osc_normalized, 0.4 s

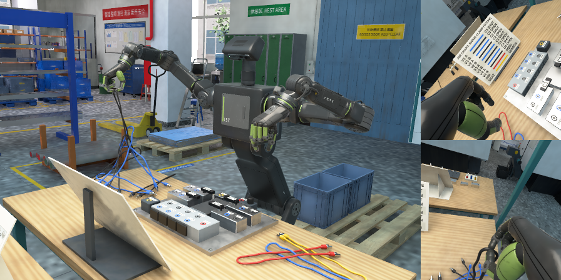R 490 -348 423, 12 32 -94, 93 -37 -1, 0, tips 18 36 106, 19 52 108, 6 45 63, -10 43 56, -22 41 51. L 405 392 320, 1 0 -100, -91 42 0, 14, tips 15 -26 124, 15 -67 125, 6 -44 74, -10 -40 66, -21 -39 59. Base. Camera 1358 1113 612, -69 -69 -23, -71 70 3

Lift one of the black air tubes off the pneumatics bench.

[0.271, -0.008, -0.078, 0.000, 0.000, 0.000, 1.00, 0.000, 0.000, 0.000, 0.000, 0.000, 0.000, 0.000, 0.000, 0.000, 0.000, 0.000, 0.000, 0.000, 0.000, 0.000, 0.002, 0.000, -0.001, 0.000, 0.000, 0.000, 0.72, 0.000, 0.000, 0.000, 0.000, 0.000, 0.000, 0.000, 0.000, 0.000, 0.000, 0.000, 0.000, 0.000, 0.000, 0.000, 0.000, 0.000, 0.000]
